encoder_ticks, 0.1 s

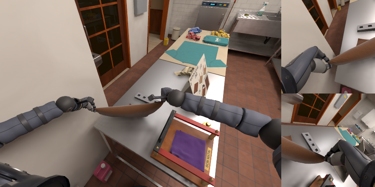R joints 72 23 -90 95 27 -64 72, 607 0 177, 18 4 -98, 96 23 19, 0, tips 14 41 125, 17 51 126, 6 45 62, -10 43 56, -22 42 51. L joints -5 70 -14 111 40 -49 60, 481 408 117, 7 -20 -98, -94 -35 0, 0, tips 15 -41 125, 16 -54 126, 6 -45 63, -10 -43 56, -22 -42 51. Torso joints 802. Base. Head 14 45. Camera 129 20 696, 69 17 -71, 24 -97 0
2864,2309,1025,3127,2360,1322,2871,0,14,41,125,17,51,126,6,45,62,-10,43,56,-22,42,51,1993,2843,1892,3310,2501,1495,2735,0,15,-41,125,16,-54,126,6,-45,63,-10,-43,56,-22,-42,51,802,0,0,2048,2207,2559

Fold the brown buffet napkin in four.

2845,2306,1021,3153,2336,1295,2896,0,16,55,120,19,38,121,6,45,63,-11,44,55,-21,41,51,1922,2850,1912,3310,2468,1541,2762,0,16,-53,120,18,-43,121,6,-45,63,-10,-43,56,-21,-41,52,802,0,0,2048,2206,2559
